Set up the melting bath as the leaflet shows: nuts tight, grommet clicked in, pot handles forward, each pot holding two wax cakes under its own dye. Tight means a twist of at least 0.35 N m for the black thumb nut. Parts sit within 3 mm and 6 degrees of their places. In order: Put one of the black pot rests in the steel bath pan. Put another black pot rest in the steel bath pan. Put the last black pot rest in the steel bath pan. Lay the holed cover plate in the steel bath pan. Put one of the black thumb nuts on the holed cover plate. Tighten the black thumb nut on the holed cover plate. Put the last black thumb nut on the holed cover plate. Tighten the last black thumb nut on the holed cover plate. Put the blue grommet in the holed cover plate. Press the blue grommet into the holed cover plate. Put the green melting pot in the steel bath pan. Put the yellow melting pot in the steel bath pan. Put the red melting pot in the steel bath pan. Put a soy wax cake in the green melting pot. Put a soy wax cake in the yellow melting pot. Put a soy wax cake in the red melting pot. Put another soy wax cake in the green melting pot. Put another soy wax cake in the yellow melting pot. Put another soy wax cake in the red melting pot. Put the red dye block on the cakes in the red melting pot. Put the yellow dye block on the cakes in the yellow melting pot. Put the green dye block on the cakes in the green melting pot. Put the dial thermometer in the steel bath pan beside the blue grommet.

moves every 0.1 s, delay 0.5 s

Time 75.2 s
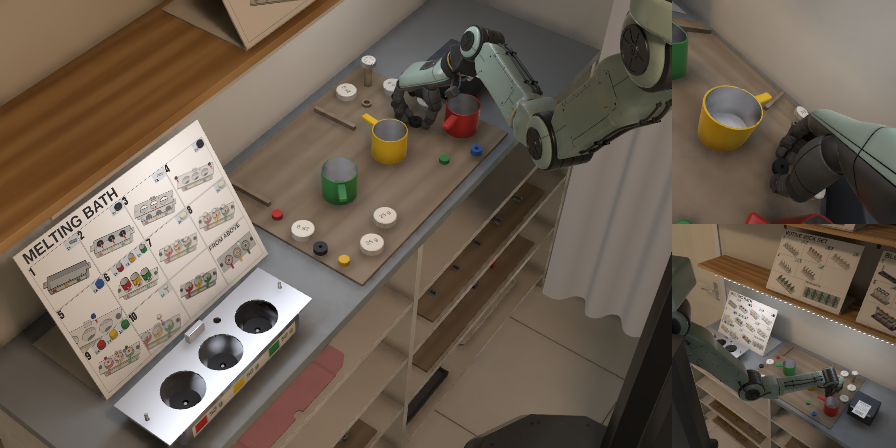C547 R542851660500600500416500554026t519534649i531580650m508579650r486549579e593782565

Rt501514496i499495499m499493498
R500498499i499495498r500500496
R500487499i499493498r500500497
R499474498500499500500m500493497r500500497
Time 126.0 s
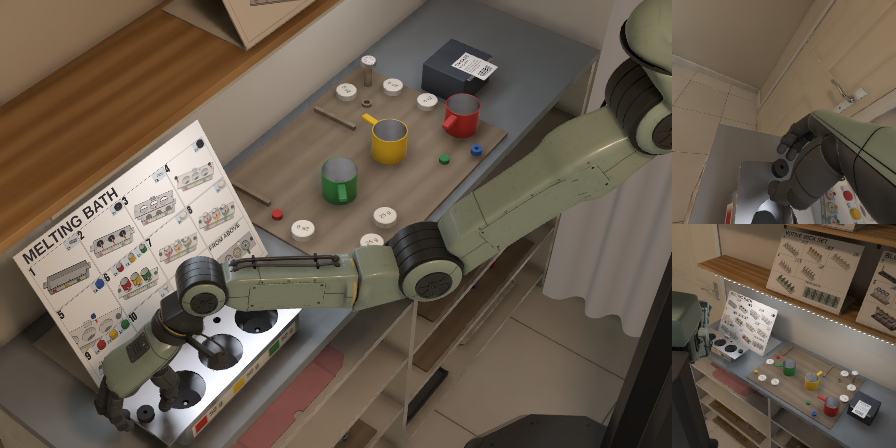C547 R419837468499600501410500456044t519525648i531588650m509588650r486548579e530785499

hold
hold
hold
hold
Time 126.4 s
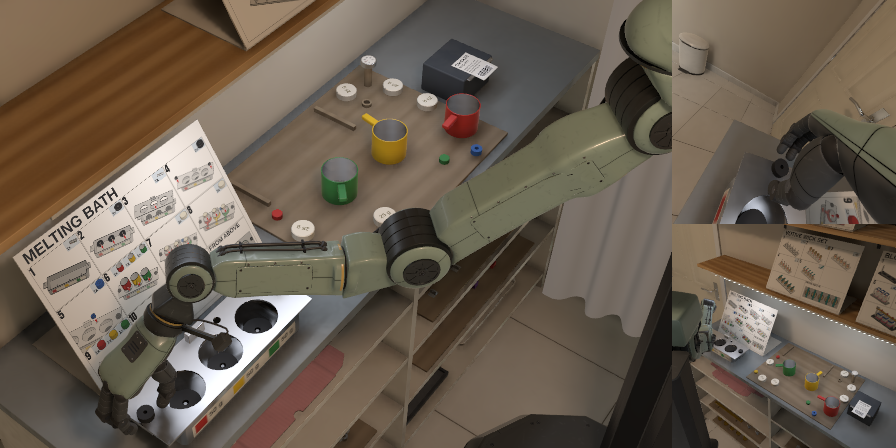C547 R419837468499600500420500440044t519525648i531588650m509588650r486548579e526781502

R498500497504500504500
R496501494507500509500
R497501493508500511500
R498500492508500511500
R500499488505500507500
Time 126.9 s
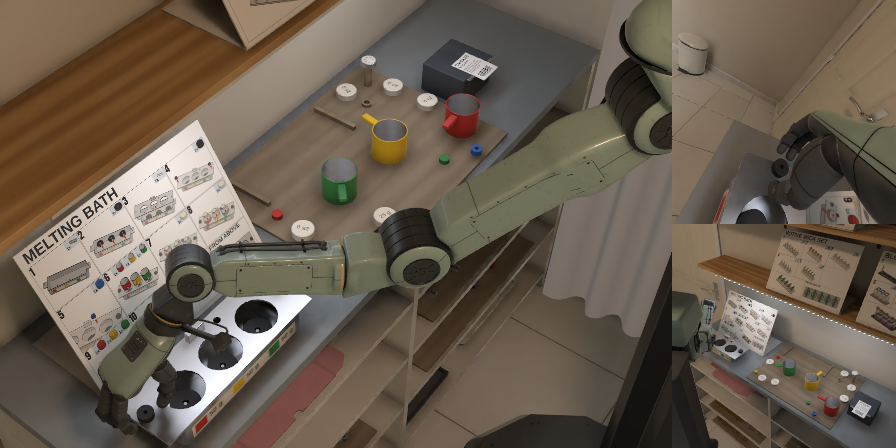C547 R419837468500600500420500440044t519525648i531588650m509588650r486548579e526781502

R502500483t501502500
R497500482
R490500483t502506500
R484499489t501509500
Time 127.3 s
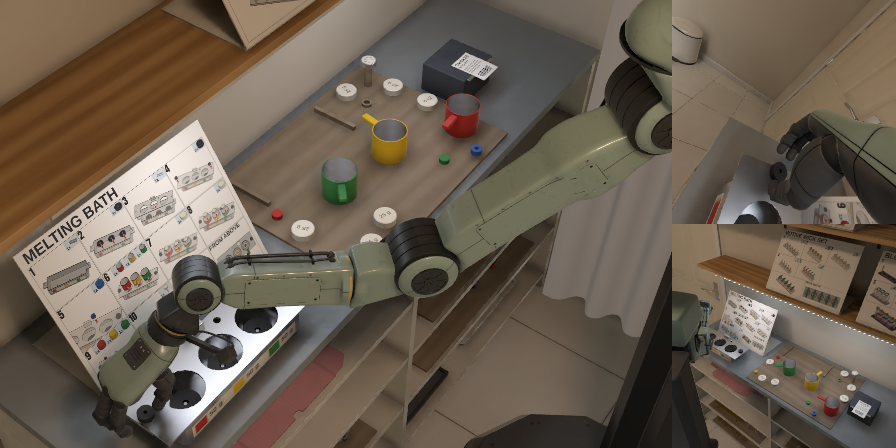C547 R418838466489599509420497440044t519525648i531588650m509588650r486548579e529785499

R480499497t499510500
R481499507t497509499
R485499515t495505499
R494500519500499500500t496501499
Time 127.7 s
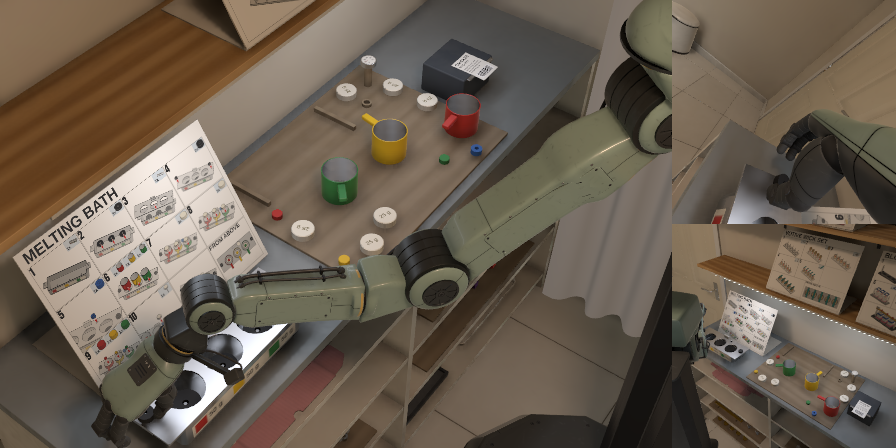C547 R417838461483598513421495440050t519518649i531588650m509588650r486548579e531786495

R503500520t496497500
R511501515t498495501
R516502510t500492501
R518501502t501492501
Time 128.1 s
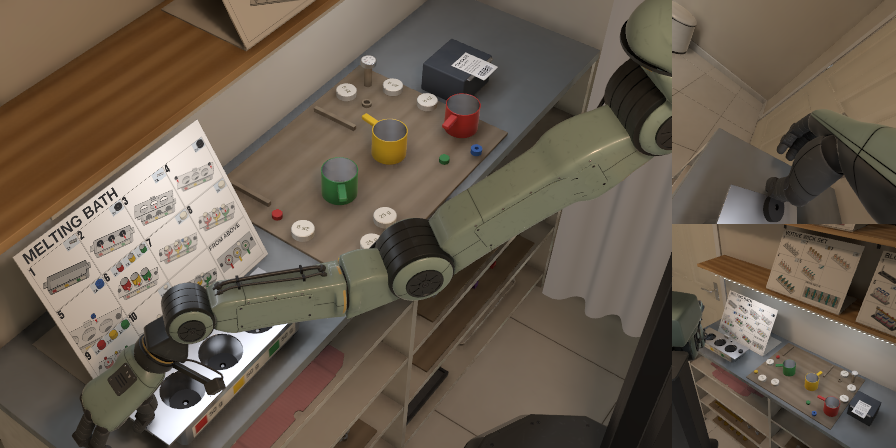C547 R410837458484598513420495440040t522529649i531588650m509588650r486548579e524776494

R518501494t503492501
R513501486t505494501
R507501481
R499500481t506501500
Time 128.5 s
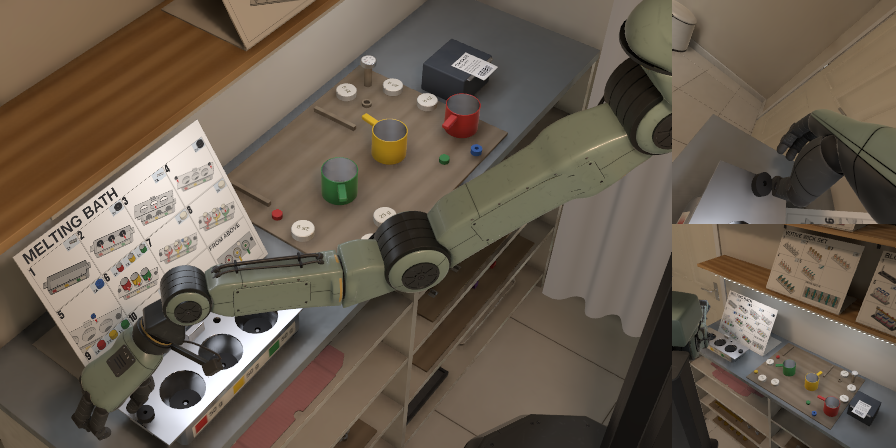C547 R410837466483598513421495439037t517531648i531588650m509588650r486548579e525779498

R491500482t505504500
R484499488t504507500
R481499496t501510500
R481499506t498510499
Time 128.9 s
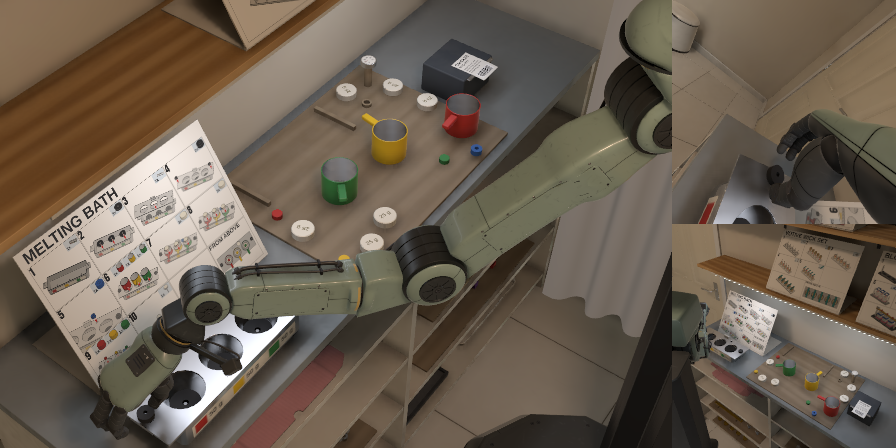C547 R417837465483598513421494439048t515521649i531588650m509588650r486548579e531787498

R485499514t494507499
R493499520t492503499
R501500521t492499500
R510502517t494495501
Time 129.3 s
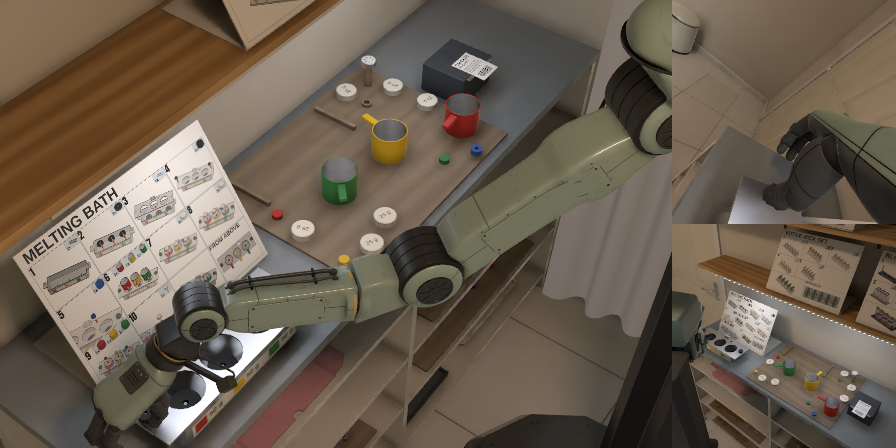C547 R414838458484598514421495439051t524517649i531588650m509588650r486548579e528781494

R516502512500500500500t496492501
R519501503t499492501
R518501494t501492501
R514501487t504495501
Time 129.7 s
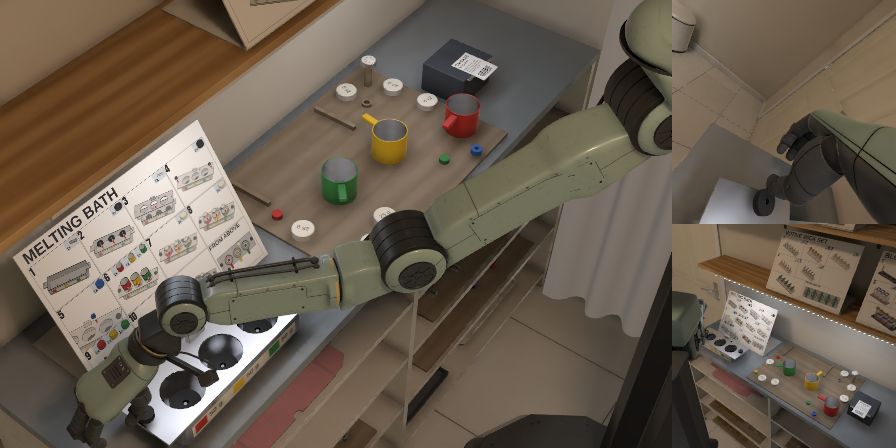C547 R408837462483598513421495439037t523532648i531588650m509588650r486548579e523774495

R507501483t505498500
R499501481t506501500
R492500482t506505500
R485499487t505509500
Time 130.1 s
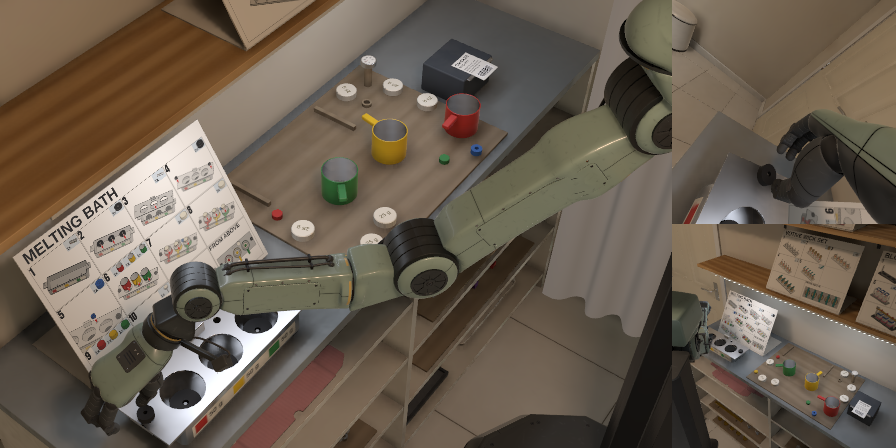C547 R414837467483598513421494439042t514527648i531588650m509588650r486548579e529784498

R480500494t502512499
R480500505t498513499
R484499514t495509499
R493499520t493504499
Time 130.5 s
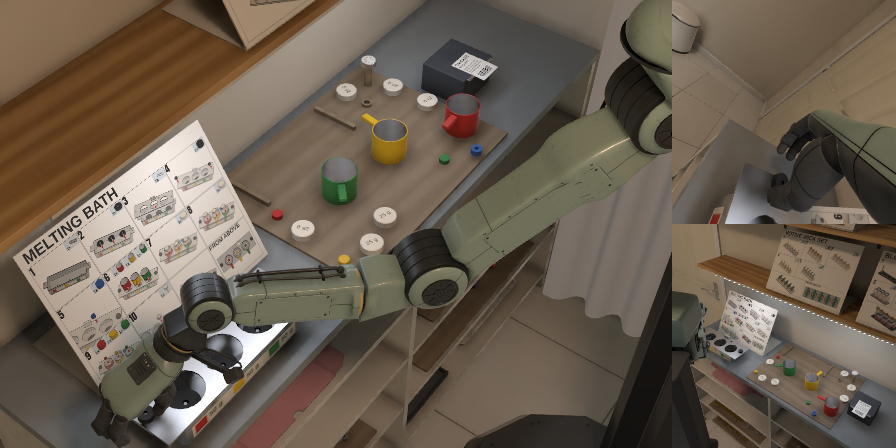C547 R417838461483598514421495439053t517516649i531588650m509588650r486548579e531786496

R501499521t494499500
R510501516t496496500
R515501510t498493501
R518501502t499493501
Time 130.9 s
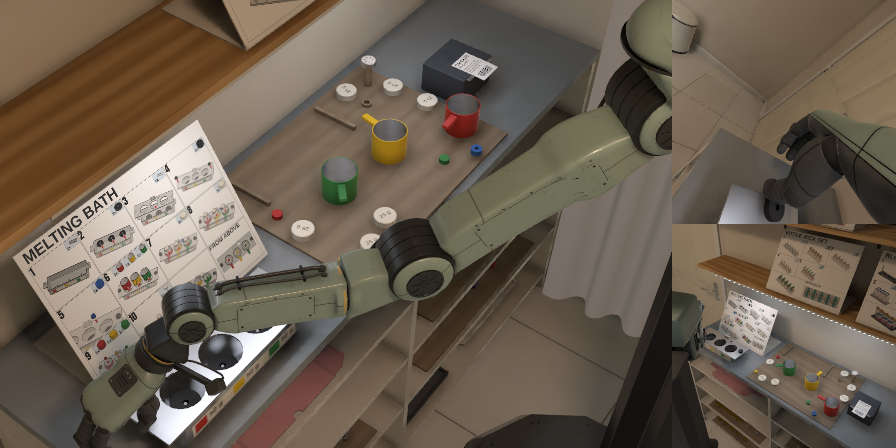C547 R410838458484598514421495439043t526526649i531588650m509588650r486548579e524776493

R518501495t502492501
R514501487t504493501
R508500482t506497501
R500500480t507500501
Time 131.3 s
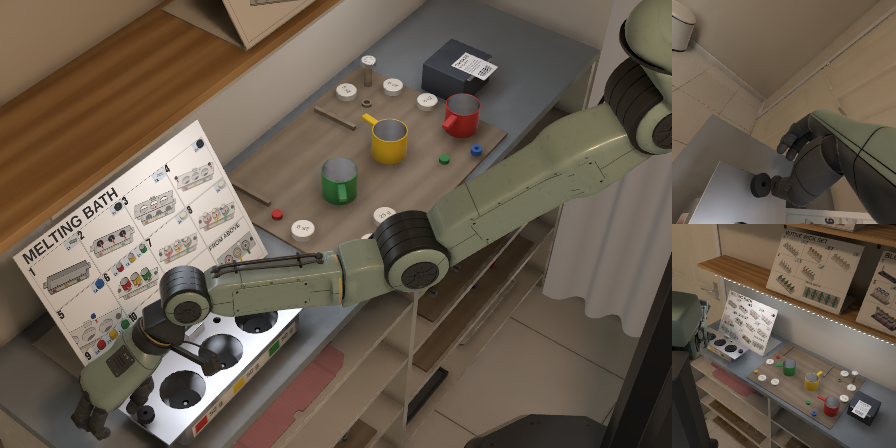C547 R410837466483598513421495439037t518532648i531588650m509588650r486548579e525779497

R492500481t507504500
R485500487t505507500
R480500495t502509499
R481499504t498510499
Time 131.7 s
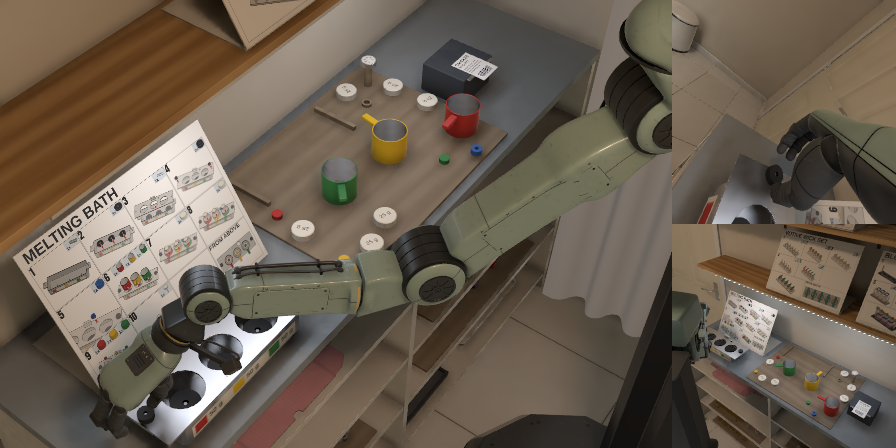C547 R417837465483598513421494439047t514522648i531588650m509588650r486548579e531787498

R484499513t495508499
R492499519t493504499
R500499522t493499500
R509501518t494495501
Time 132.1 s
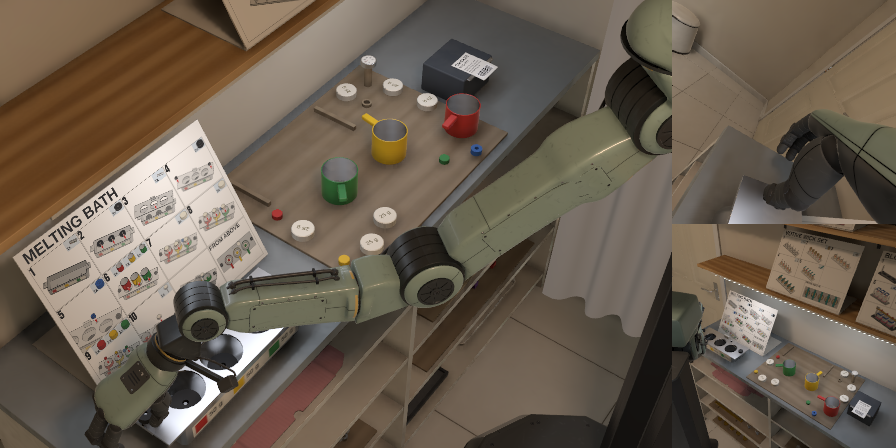C547 R415838458484598514421495439051t524518649i531588650m509588650r486548579e528782494

R515501511t497493501
R518501502t499493501
R518501495t501493501
R514501488t503494501
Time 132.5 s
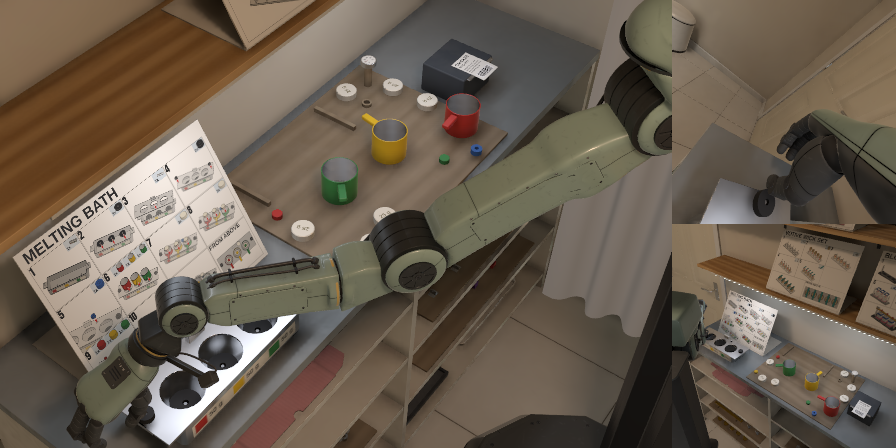C547 R408837462483598514421495439037t523532648i531588650m509588650r486548579e523774495

R509501483t505497501
R501500481t507500500
R493500481t507504500
R485499486t506507499
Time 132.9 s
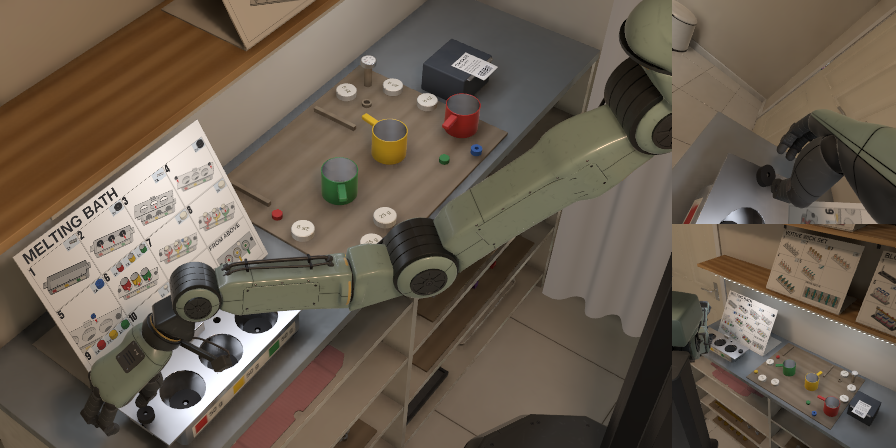C547 R413837467483598513421494439041t515528648i531588650m509588650r486548579e529784498

R480500494t502510499
R480499504t499511499
R484499513t495509499
R491499519t493504500
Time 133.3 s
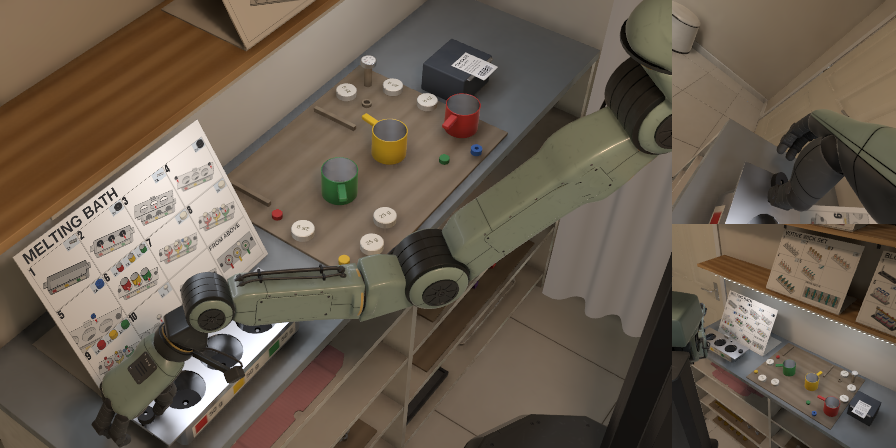C547 R417838462483598514421495439052t517517649i531588650m509588650r486548579e531786496

R499499521t493500500
R505501520t495496501
R508501518t497494501
R512500511t499495501
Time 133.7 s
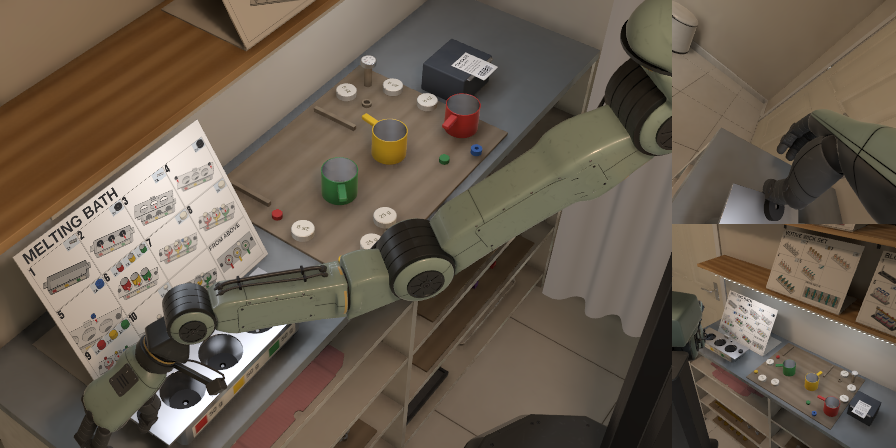C547 R411838458484598514421495439044t526525648i531588650m509588650r486548579e524776493

R516499504500500499500t501496500
R515500500497500495500
R510500498493500491500
R507501498491500489500
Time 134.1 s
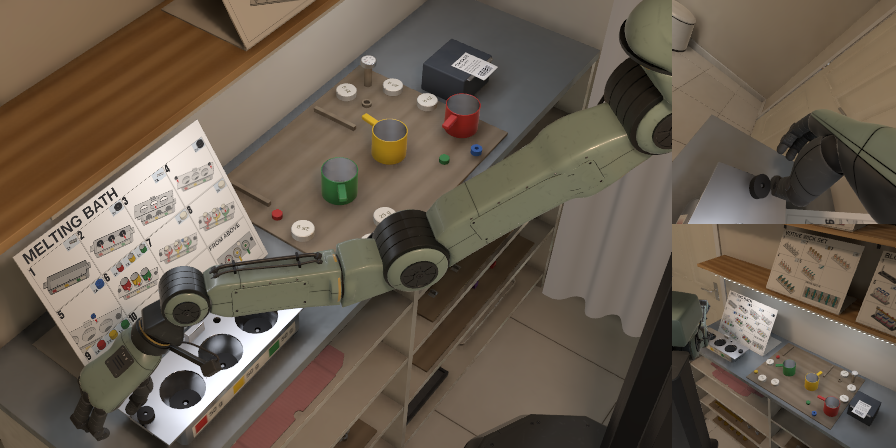C547 R409837466483598513421495439038t519530648i531588650m509588650r486548579e524778498

R506501499492500489500
R504500500495500493500
R502499500
hold
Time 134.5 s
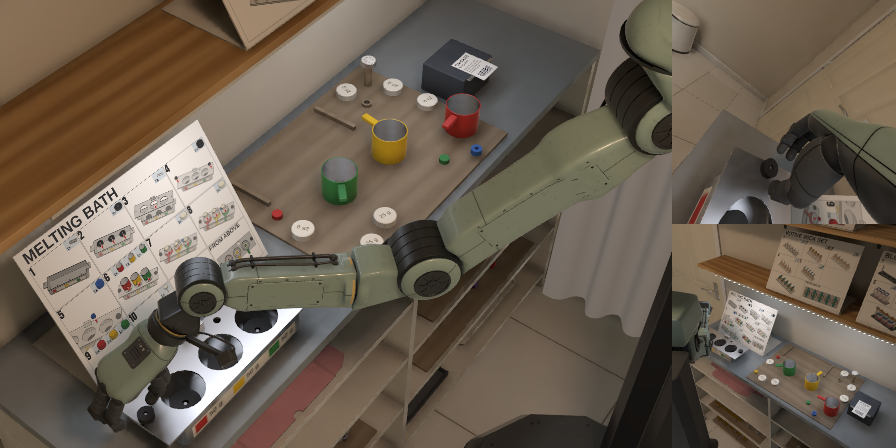C547 R416837469486598511421496439044t519525649i531588650m509588650r486548579e529785500

hold
hold
hold
hold
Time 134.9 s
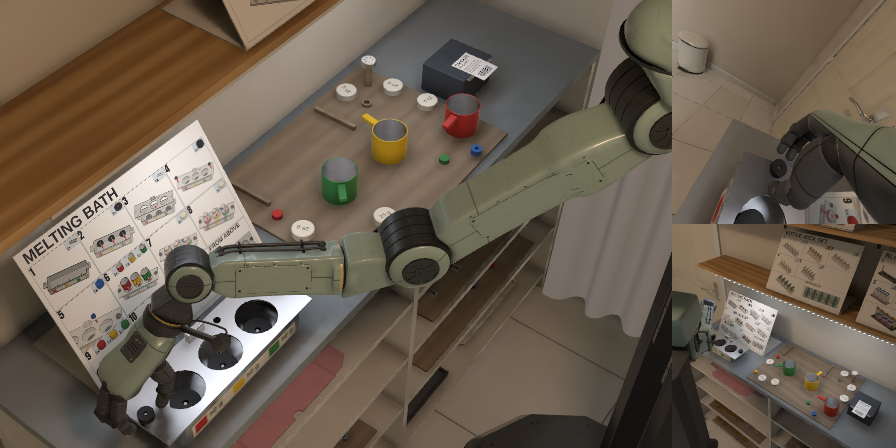C547 R419838468499600500420500439044t519524648i531588650m509588650r486548579e526780502

hold
hold
hold
hold
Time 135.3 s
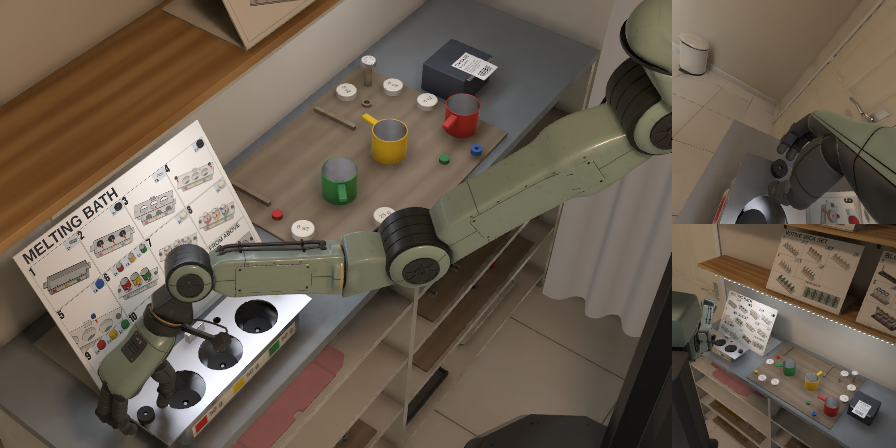C547 R419838468500600500420500439044t519524648i531588650m509588650r486548579e526780502

hold
R498501497504500504500
R497502494507500509500
R497501492508500511500
R498500492508500511500
R500499488506500507500
R501500483t501502500
R496500482t502504500
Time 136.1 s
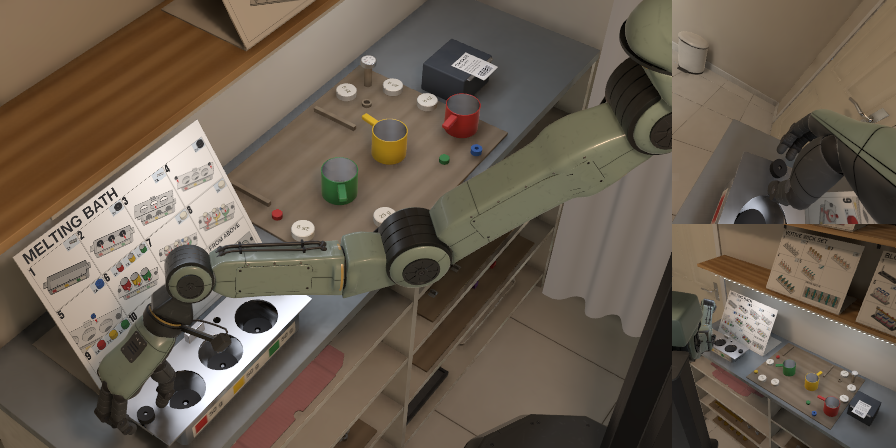C547 R419838468497600502420499439044t519524648i531588650m509588650r486548579e526781501

R490500483t503507500
R483500489t502511499
R478500498t499513499
R480500509t496514499
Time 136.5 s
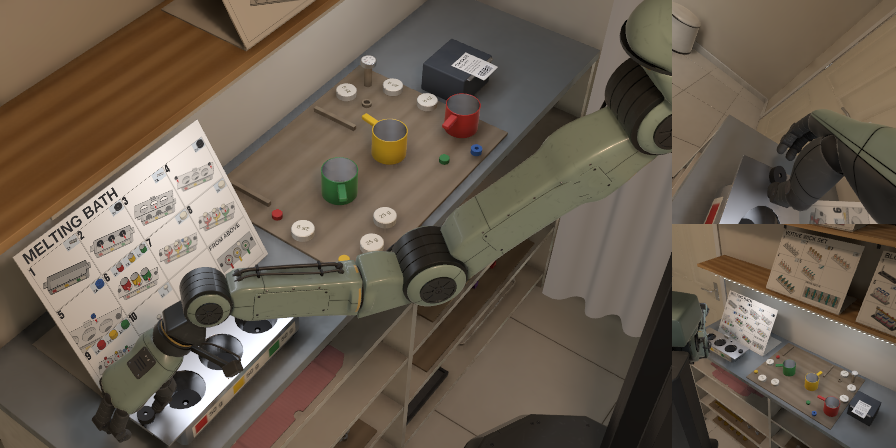C547 R417838464484598513421495439048t517521649i531588650m509588650r486548579e531787497

R484501518t492512499
R492501524t493504499
R500500524t495499500
R511499518t499495500
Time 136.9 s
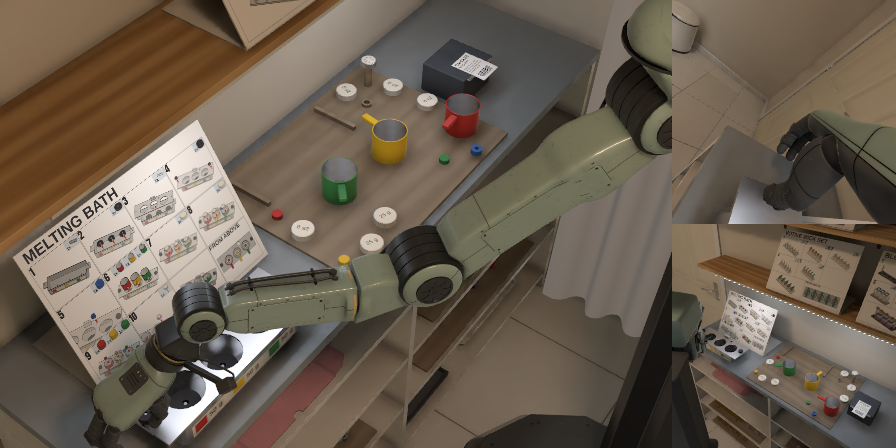C547 R414838458484598514421496439052t524517649i531588650m509588650r486548579e527780493

R519500511499500500500t501493501
R519501504496500496500
R514500500493500491500
R510500499492500488500
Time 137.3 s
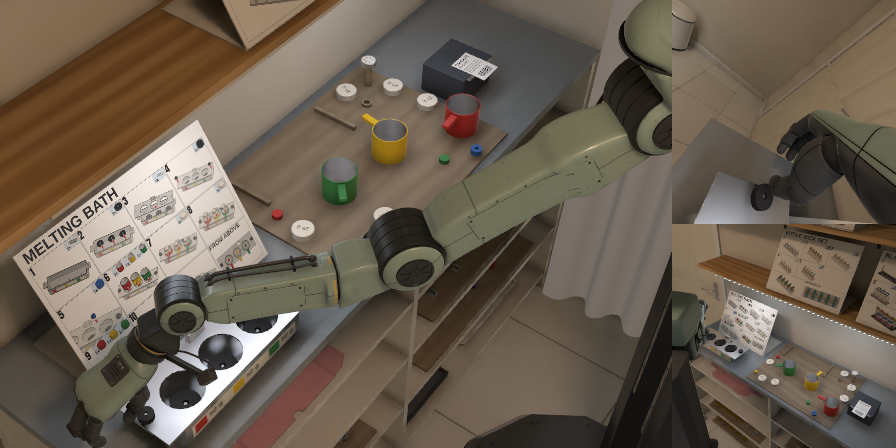C547 R408838464484598514421496439037t519532648i531588650m509588650r486548579e522774496

R509501498492500488500
R507500498495500493500
R503499500
hold
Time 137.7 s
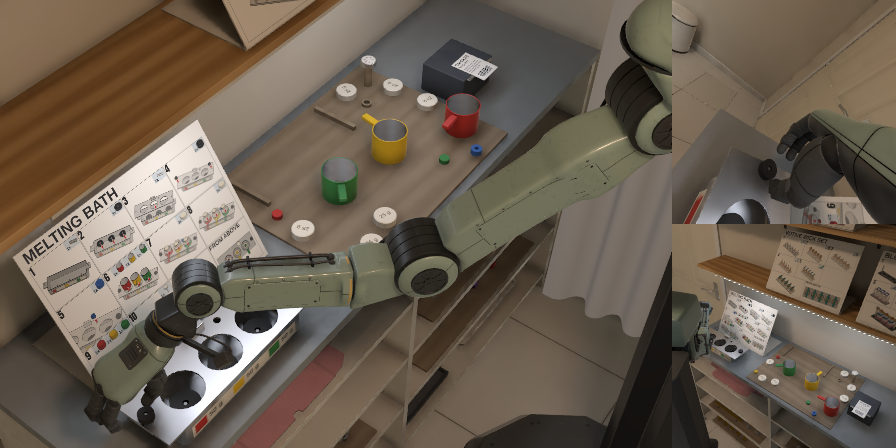C547 R414838469485598511421495439043t519526649i531588650m509588650r486548579e529784500

hold
hold
hold
hold
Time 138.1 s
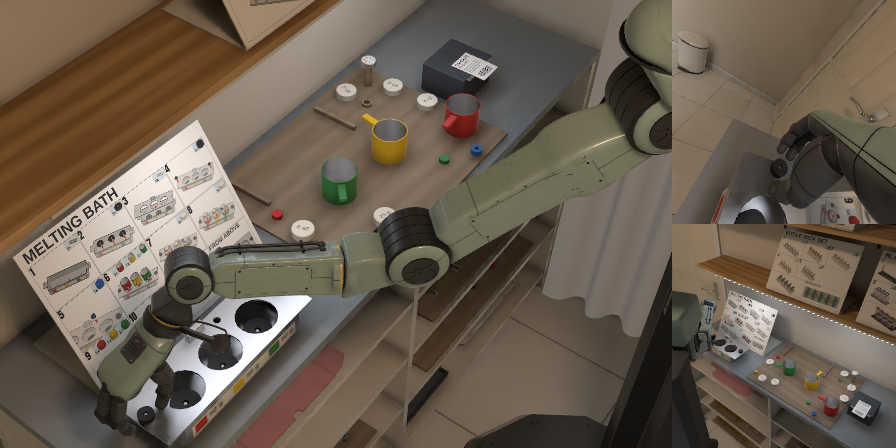C547 R419838468499600500420500439044t519525649i531588650m509588650r486548579e526780502

Rt501503500i500499500m500498500
Rt501506500i500495500m500495500
Rt500509500i500492500m500492500
Rt500511500i500490500m500490500
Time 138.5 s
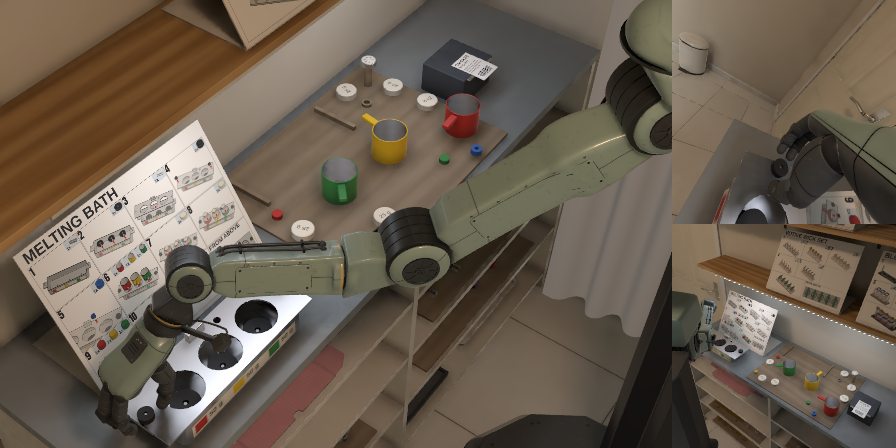C547 R419838468500600500420500440044t519525649i531588650m509588650r486548579e526780502

Rt500511500i500489500m500489500
Rt500503499i499499500m500499499
Rt502517494i498494498m499495497r500501498
Rt504535484i497486493m499487492r500500496
R499500499500502500500t507547476i497478491m498480490
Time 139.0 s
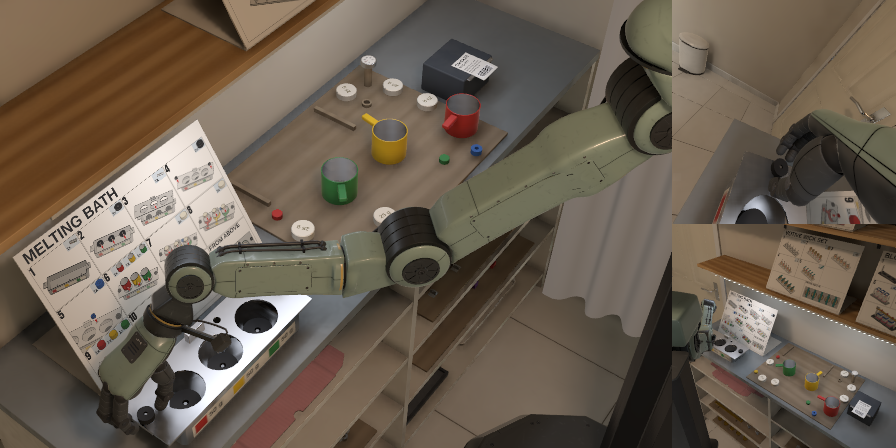C547 R419838468500600500420500440034t520530649i531583650m509583650r486548579e526780502

R499499498499512500500m499482491r500500497
R499499498499524500500t507545477i497476491m499480491r500500497
R498499498500529500500r500500497
R498499497501530501500r500501497
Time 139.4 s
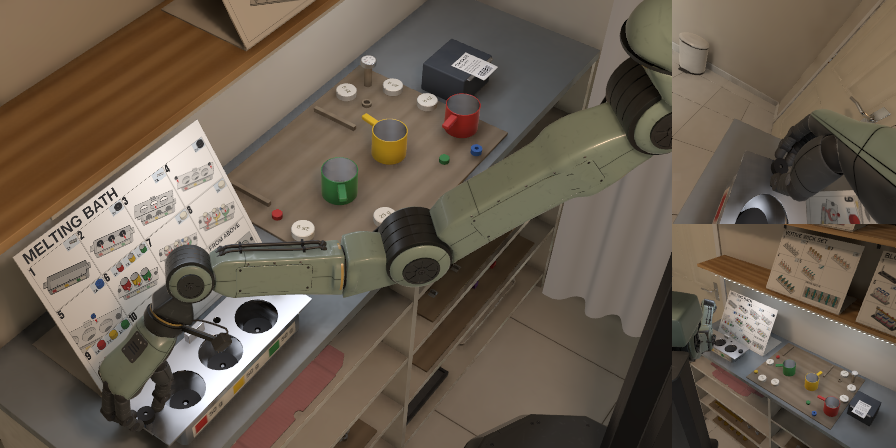C547 R419838468500600500420500440021t519536648i530577650m508576649r486548579e526781502

R498500498501531501500r500501497
R498500498500531500500
R498500498500531500500t509546476r500501497
R498500499501532501500
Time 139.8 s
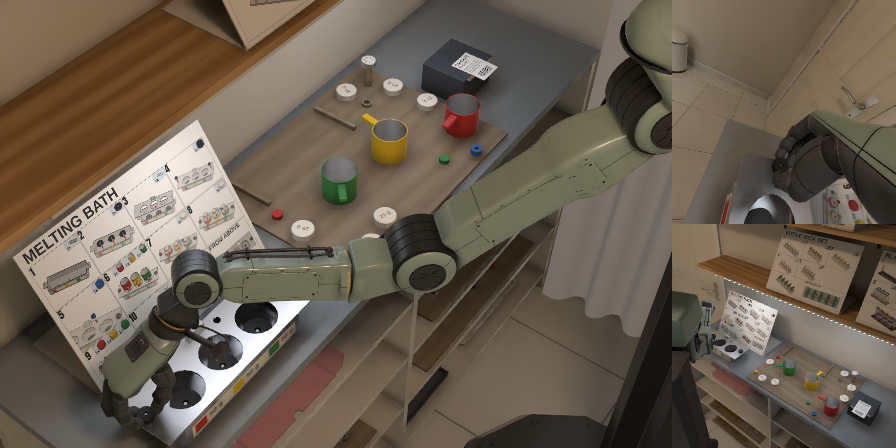C547 R420839468500600499411500455016t519540647i530576649m507573647r486549575e529784501

R498499499501532501500
R498499499501530500500t512546476i497479491r500501498
R498499500501527500500
R498500500500524500500
